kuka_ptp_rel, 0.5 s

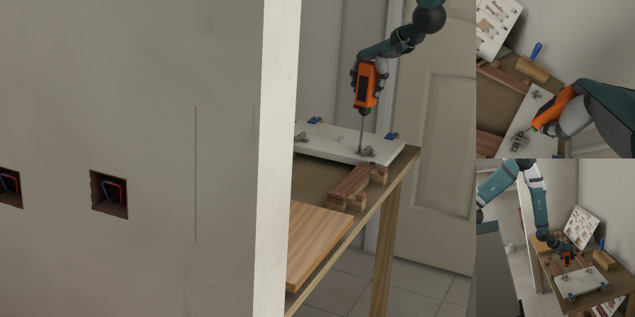R joints 98 46 133 -40 8, 20 -443 202, 7 -9 -99, -24 -97 7, 35, tips 16 17 124, 24 68 125, 7 68 125. Torso joints 921. Base. Camera 1769 135 825, -81 -43 -41, -48 88 2

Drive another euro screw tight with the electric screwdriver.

PTP_REL {A1 -0.01, A2 1.55, A3 -0.76, A4 -0.74, A5 0.00}
GRIP(20.5)
SET_thumb({thumb_x -1.5, thumb_y -0.8, thumb_z 0.9})
